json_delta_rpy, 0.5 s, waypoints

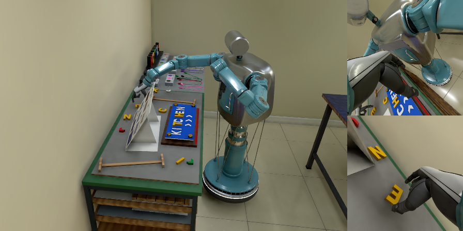R 699 -288 887, 0 0 -100, 99 -13 0, 51, tips 15 2 124, 16 92 125, 6 43 74. L 304 228 1136, 0 0 -100, 64 77 0, 51, tips 15 -2 125, 15 -92 125, 6 -44 74. Base. Camera 1015 1512 1820, -27 -82 -50, -95 30 2

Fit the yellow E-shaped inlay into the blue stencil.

{"right": {"position": {"x": -0.1, "y": 0.8, "z": -35.2}, "rotation": {"roll": 0.0, "pitch": 0.1, "yaw": 0.0}, "grip": 0.36, "thumb": {"thumb_x": -0.1, "thumb_y": 9.5, "thumb_z": 0.0}, "index": {"index_x": 0.0, "index_y": -10.6, "index_z": 0.0}, "middle": {"middle_x": 0.0, "middle_y": 0.0, "middle_z": 0.2}}, "left": {"position": {"x": 0.1, "y": 0.0, "z": -0.1}, "thumb": {"thumb_x": 0.0, "thumb_y": -0.1, "thumb_z": 0.0}, "index": {"index_x": 0.4, "index_y": -0.5, "index_z": 0.6}, "middle": {"middle_x": 0.0, "middle_y": 0.0, "middle_z": 0.4}}}
